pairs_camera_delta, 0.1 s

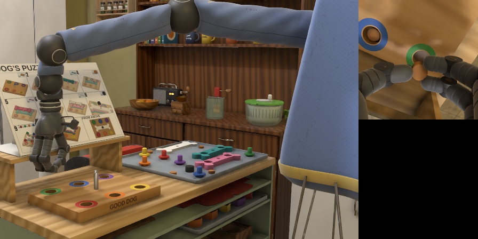R -375 150 1330, 0 99 16, -29 15 -95, 11, tips 0 -19 158, 15 16 160, -15 15 160. Base. Camera 1338, 1 -99 -15

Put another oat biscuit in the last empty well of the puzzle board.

position x=-7 y=+35 z=+3 rotation rx=+0.3 ry=+0.4 rz=+0.8 grip=-11 thumb thumb_x=+0 thumb_y=+3 thumb_z=-1 index index_x=+0 index_y=-3 index_z=-1 middle middle_x=+0 middle_y=-2 middle_z=-1 | base forward=+0 left=+0 turn_left=+0.0
